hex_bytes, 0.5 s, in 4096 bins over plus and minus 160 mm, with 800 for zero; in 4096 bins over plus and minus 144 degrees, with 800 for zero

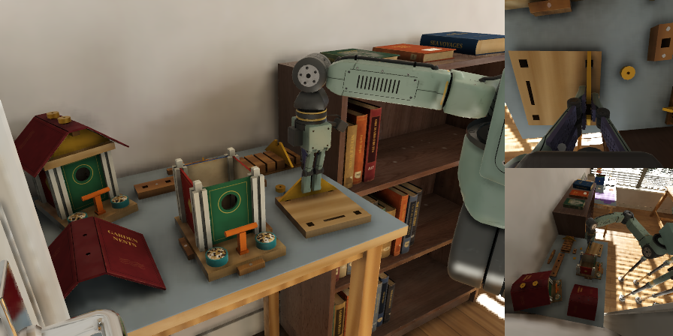R 113 386 758, 0 100 0, -35 0 94, 5. Base. Camera 432, -2 41 91, 100 4 0

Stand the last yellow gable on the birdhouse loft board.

7FC8076767FF803800D55800800800
